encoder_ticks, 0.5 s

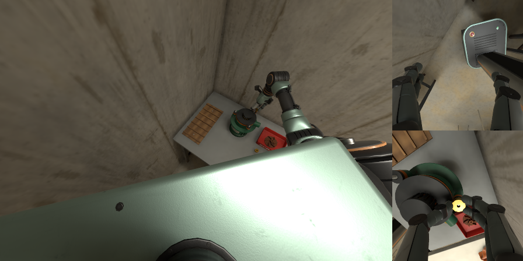R joints 17 35 74 33 -94 65, 485 -486 194, -1 1 -100, 28 -96 -1, 15, tips 0 -17 145, 12 15 146, -12 16 146. L joints -58 10 116 6 -58 80, 70 275 53, 0 0 -100, -27 -96 0, 126, tips 0 75 146, 12 -74 147, -12 -74 147. Torso joints 907. Base. Camera 112 -15 867, 42 -10 -90, -23 -97 0
2243,2444,2890,2427,975,2785,15,0,-17,145,12,15,146,-12,16,146,1392,2163,3362,2120,1393,2954,126,0,75,146,12,-74,147,-12,-74,147,907,0,0,2048

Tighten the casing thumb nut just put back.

2242,2445,2890,2430,983,3453,0,0,-2,138,12,5,142,-12,3,142,1392,2163,3362,2120,1393,2954,126,0,75,145,12,-74,147,-12,-74,147,907,0,0,2048
